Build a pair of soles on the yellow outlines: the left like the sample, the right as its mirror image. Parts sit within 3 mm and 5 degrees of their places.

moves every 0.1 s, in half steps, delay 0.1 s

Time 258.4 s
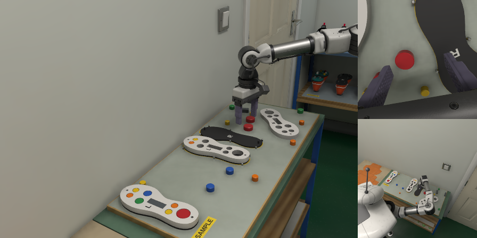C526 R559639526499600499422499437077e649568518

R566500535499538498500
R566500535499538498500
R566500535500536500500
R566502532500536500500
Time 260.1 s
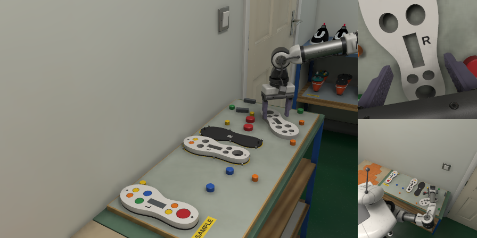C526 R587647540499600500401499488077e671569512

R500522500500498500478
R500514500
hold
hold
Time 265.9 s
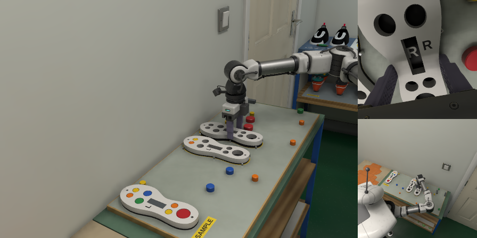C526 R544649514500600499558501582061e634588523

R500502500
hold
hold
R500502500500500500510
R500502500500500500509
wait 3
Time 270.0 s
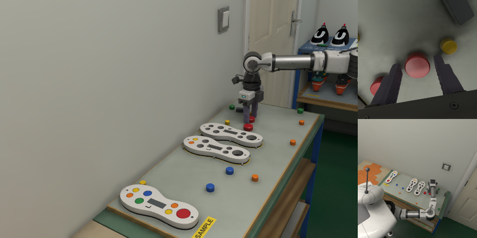C526 R564650546500600499565500576035e650590522

hold
hold
R500496500
R500480500500500500490
R500462500
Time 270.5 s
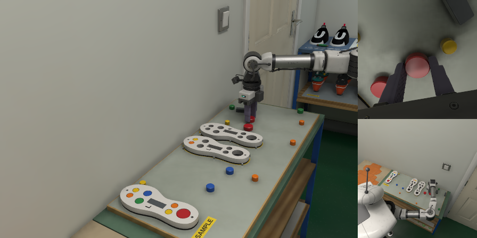C526 R564649546500600499565501576034e650589522

R499444498
R495440489
R487456459500498500500
R474480427498496501500
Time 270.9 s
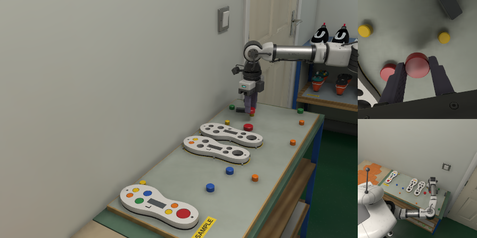C526 R563638543500600499565500576034e650584521

R466496406500494500500
R465500400500494500500
R464500398500494500500
R465500400498494501500
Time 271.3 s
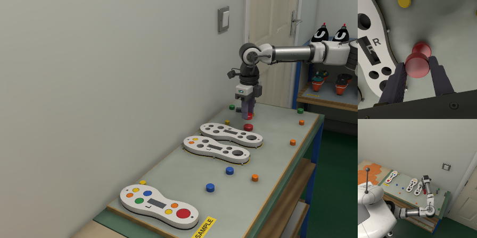C526 R556638523500600500562500579034e646582522

R465500400497494499500
R465500400497494499500
R464500398500494500500
R465502400500494500500
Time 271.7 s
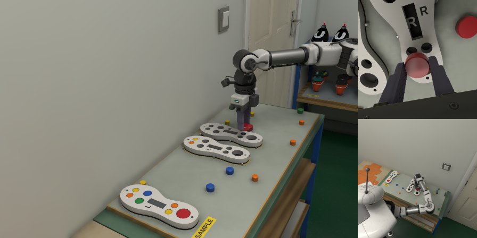C526 R549638502501600499558500581034e636581522

R467510403
R468520409498496501500
R474522429498496501500e450516498
R483518452500496500500
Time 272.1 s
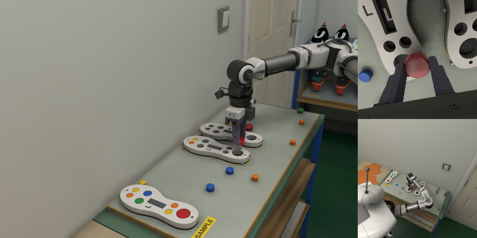C526 R542641484501600499556500583034e624582522

R493510476
R498504492
R500500500498500501500
hold
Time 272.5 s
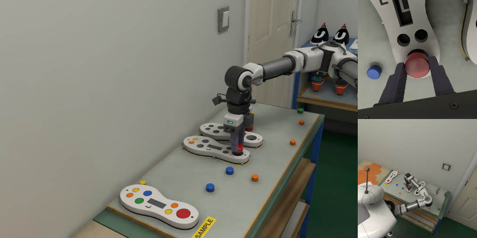C526 R541642480500600499555501584034e622583522

R501502502
R501510502
R501520502
R500524500
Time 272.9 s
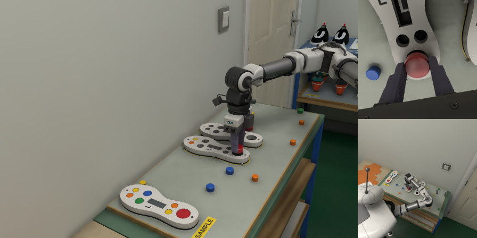C526 R542644481500600499555501584034e622584522

R500520500
R500512500
hold
hold
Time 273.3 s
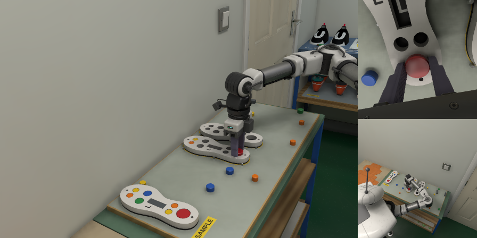C526 R542647481500600499555501584034e622585522

hold
R500500500500500500510
hold
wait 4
R500490500
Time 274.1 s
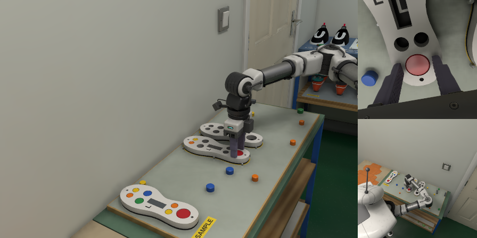C526 R542647481500600499555501584044e622585522

R500472500
R504460488
R508462467
R515474440500500500491
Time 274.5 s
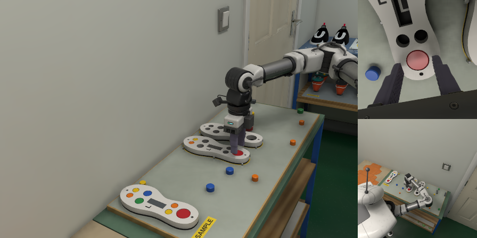C526 R542641479500600499555501584044e622582522

R522488417
R525498403
R527504402
R522508417
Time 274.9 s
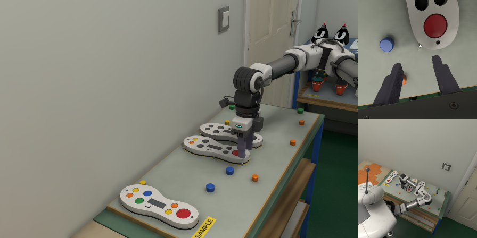C526 R547639462500600499555500584037e615579520

R517512439
R509512464
R504508484
hold
